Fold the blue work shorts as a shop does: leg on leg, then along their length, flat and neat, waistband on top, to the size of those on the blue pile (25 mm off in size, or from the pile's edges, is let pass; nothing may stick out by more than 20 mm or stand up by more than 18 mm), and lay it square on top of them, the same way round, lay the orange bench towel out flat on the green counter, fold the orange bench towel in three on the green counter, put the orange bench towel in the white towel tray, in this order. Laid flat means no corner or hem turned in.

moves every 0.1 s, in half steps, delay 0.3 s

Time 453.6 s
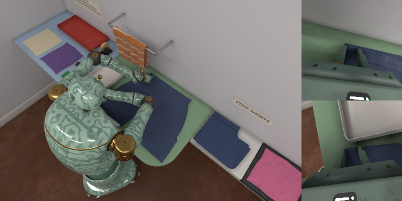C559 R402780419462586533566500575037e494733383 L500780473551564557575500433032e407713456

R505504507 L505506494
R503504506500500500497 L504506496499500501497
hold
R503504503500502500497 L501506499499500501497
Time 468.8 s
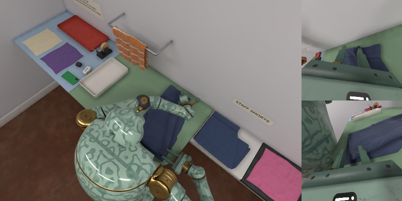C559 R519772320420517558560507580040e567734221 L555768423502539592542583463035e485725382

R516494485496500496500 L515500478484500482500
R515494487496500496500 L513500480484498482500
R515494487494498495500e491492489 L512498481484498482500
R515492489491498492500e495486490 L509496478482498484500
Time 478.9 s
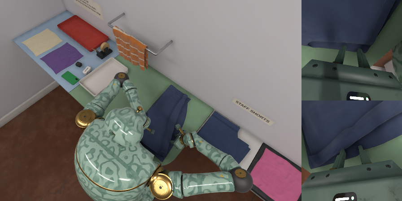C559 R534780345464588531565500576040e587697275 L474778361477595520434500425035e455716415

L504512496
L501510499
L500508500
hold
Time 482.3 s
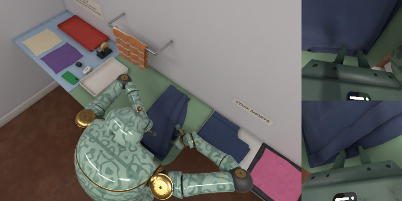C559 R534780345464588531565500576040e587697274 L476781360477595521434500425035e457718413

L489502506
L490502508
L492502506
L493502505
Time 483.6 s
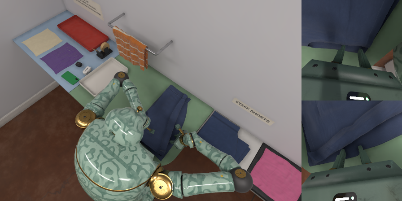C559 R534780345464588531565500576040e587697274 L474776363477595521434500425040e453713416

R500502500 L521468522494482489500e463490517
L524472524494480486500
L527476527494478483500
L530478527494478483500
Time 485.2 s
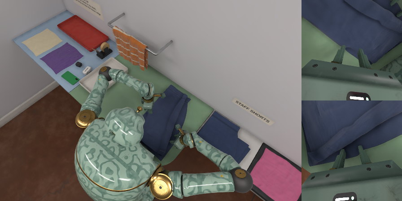C559 R534780345464588531565500576040e587697274 L501756386515599496488498401040e429714424

L532500527489478485500
L531500525489478485500
L529500524489478485500
L528500526489478485500
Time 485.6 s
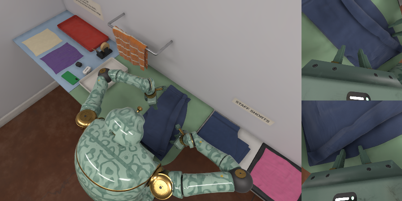C559 R534780345464588531565500576040e587697274 L508756392525596493502492400040e428717424

L528500526489478485500
L528502526488478486500
L529504524490478488500e498528496
L529504524491478486500
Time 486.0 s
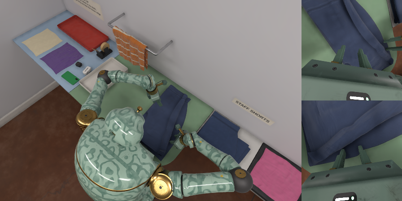C559 R534780345464588531565500576040e587697274 L515756398539592490519481404040e425723424

L528504523489478485500
L527504524489478485500
L530504527488478486500
L531504525488478486500
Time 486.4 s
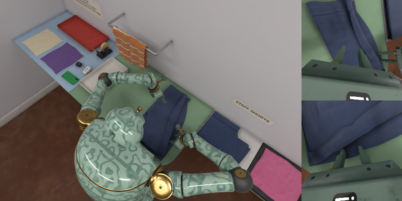C559 R534780345464588531565500576040e587697274 L522757403549586490532471410040e425729423

L534506525489478485500
L534506525489478485500
L535508527489478485500
L537506528491478486500
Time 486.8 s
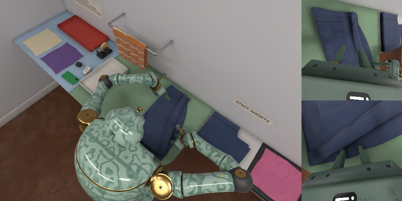C559 R534780345464588531565500576040e587697274 L529758409560580491543459420040e425733422

L538508529490478488500
L540510531488478486500
L544518532487480488500
L548524533487482488500
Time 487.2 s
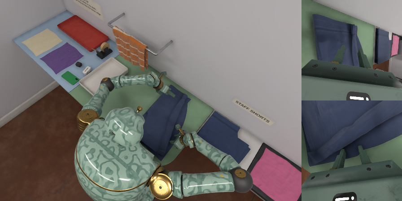C559 R534780345464588531565500576040e587697274 L537760415568573495551448431040e428738420

L550530532487484491500
L544530529488486492500
L535526521491488492500
L523518513494492495500
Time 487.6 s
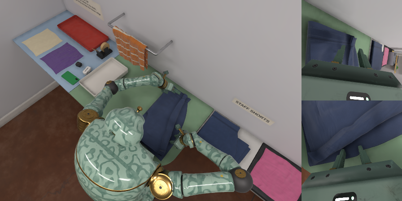C559 R534780345464588531565500576040e587697274 L547765422574567498555438445040e435743417

L512508505
L503502503
hold
hold
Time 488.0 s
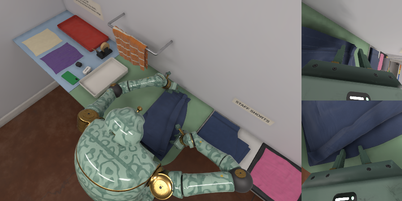C559 R534780345464588531565500576040e587697274 L553770426577564499556433451040e439745415

L500502497
L503508497
L505512494
L508516491
L509514490
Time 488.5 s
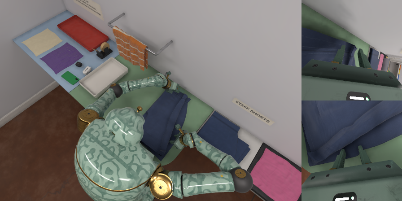C559 R534780345464588531565500576040e587697274 L553770426577564499556433451040e439746414

L512512490
L514506488
L515502487
L516500485
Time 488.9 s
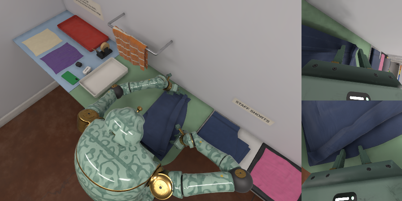C559 R534780345464588531565500576040e587697274 L555773424577564499556433451040e441747413

L519500485
L518500484
L515500487
L512500490
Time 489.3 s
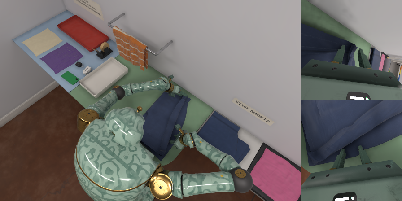C559 R534780345464588531565500576040e587697274 L558774421577564499556433451040e445747412

L508500491
L504500496
hold
hold
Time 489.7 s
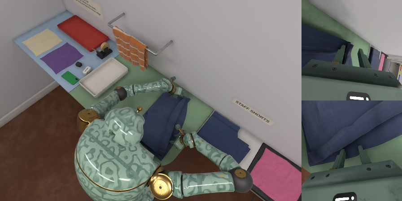C559 R534780345464588531565500576040e587697274 L562774418577564499556433451040e447747410

hold
L503498497
L507498495
L508500494
L507500495
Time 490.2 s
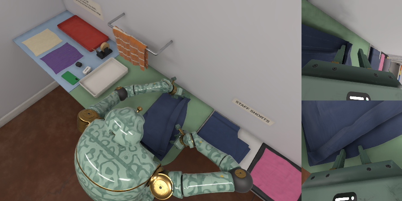C559 R534780345464588531565500576040e587697274 L562774418577564499556433451040e448747410

L508500497
L508500497
hold
hold
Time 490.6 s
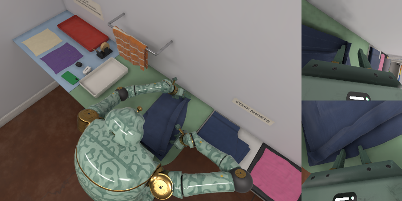C559 R534780345464588531565500576040e587697274 L564774417577564499556433451040e450747409

hold
L501500499503500503500
L501500499505500507500
L500500500508500510500
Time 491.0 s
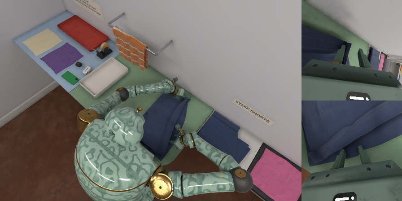C559 R534780345464588531565500576040e587697274 L565774417577564499556433451040e450747409

L500502500510500512500
L499502499515498516500
L499504499515498519500
L500502500515500519500
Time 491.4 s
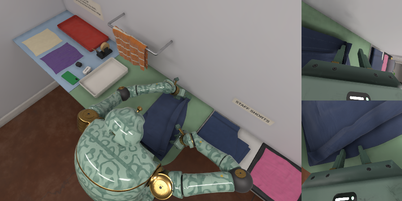C559 R534780345464588531565500576040e587697274 L565775417572569503560440447040e453745409

L500504500517500520500
L499502499518500519500
L499504499516500518500
L500504500515500519500
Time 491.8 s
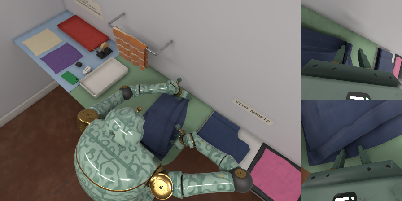C559 R534780345464588531565500576040e587697274 L565776417561578512568456441040e458740407

L501504499515500519500
L500502497514500518500
L499502499513500515500
L500502500510500512500
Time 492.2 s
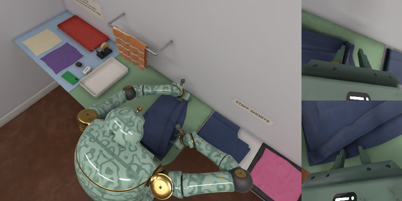C559 R534780345464588531565500576040e587697274 L565777417550584522573473437040e464736404

L500502500506500508500
hold
L499498499501500501500
hold
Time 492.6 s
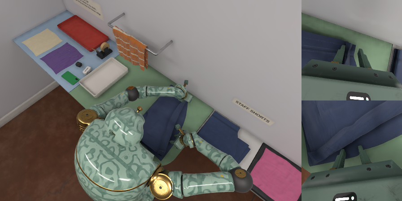C559 R534780345464588531565500576040e587697274 L565777417542586529575485435040e468734401

hold
L497500503500500500460
L495500506
L493500505
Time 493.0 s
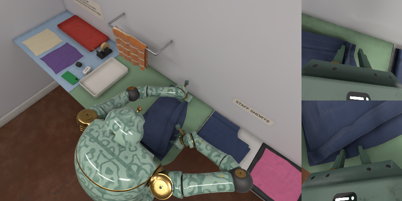C559 R534780345464588531565500576040e587697274 L564777417542586530575486435040e468734401

L494498503
L496498502
hold
hold
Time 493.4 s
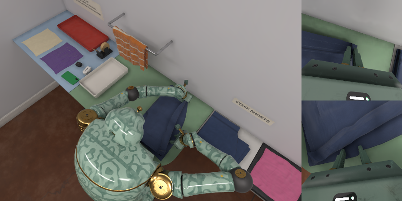C559 R534780345464588531565500576040e587697274 L563777418542586530575486435008e467734402

L500500500
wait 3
R503492497499500499540
R506482497499500499540
R508468497500500500540
